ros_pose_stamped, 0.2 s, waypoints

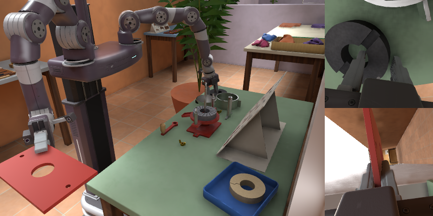R 296 -584 268, 79 -61 1, 0 -1 -100, 12. L 429 491 23, 14 16 -98, -66 -72 -21, 45. Base. Camera 803 -874 622, -43 79 -44, 89 46 -4
right_pose: {position: {x: 0.2965, y: -0.5839, z: 0.2682}, orientation: {x: -0.312, y: 0.631, z: -0.639, w: 0.309}}
right_gripper: {position: 0.0123}
left_pose: {position: {x: 0.4288, y: 0.4912, z: 0.0234}, orientation: {x: -0.927, y: 0.359, z: -0.039, w: 0.100}}
left_gripper: {position: 0.0447}
base: {forward: 0.0000, left: 0.0000, turn_left: 0.000}

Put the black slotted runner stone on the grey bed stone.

right_pose: {position: {x: 0.2964, y: -0.5838, z: 0.2697}, orientation: {x: -0.309, y: 0.626, z: -0.645, w: 0.312}}
right_gripper: {position: 0.0003}
left_pose: {position: {x: 0.4287, y: 0.4916, z: 0.0234}, orientation: {x: -0.927, y: 0.359, z: -0.042, w: 0.101}}
left_gripper: {position: 0.0432}
